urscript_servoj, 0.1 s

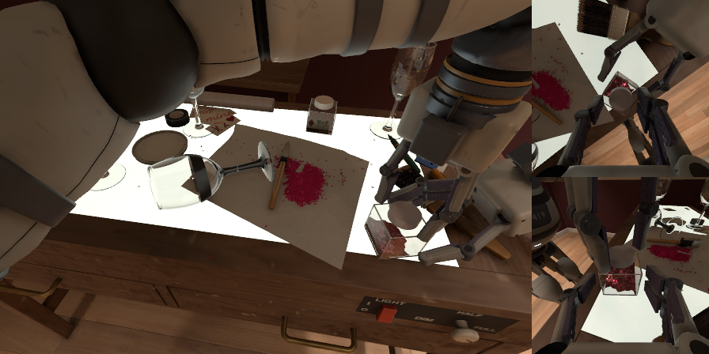R joints 98 61 96 90 150 74 -91, 396 -153 30, -24 88 -41, 96 27 0, 78. L joints 129 -13 93 66 -76 -96 -141, 389 -129 80, 0 0 -100, -65 -76 0, 54. Torso joints 373. Camera 149 13 335, 71 11 -69, 16 -99 0
servoj([1.7191, 1.0673, 1.6716, 1.5767, 2.6152, 1.2999, -1.5888]) # right
rq_move(89) # right
servoj([2.2435, -0.2209, 1.6293, 1.1433, -1.3326, -1.6734, -2.4650]) # left
rq_move(141) # left
set_torso([0.373])

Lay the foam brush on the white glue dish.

servoj([1.7605, 1.0809, 1.6731, 1.4972, 2.6076, 1.3747, -1.5666]) # right
servoj([2.2933, -0.1881, 1.6470, 1.1469, -1.2917, -1.7102, -2.4379]) # left
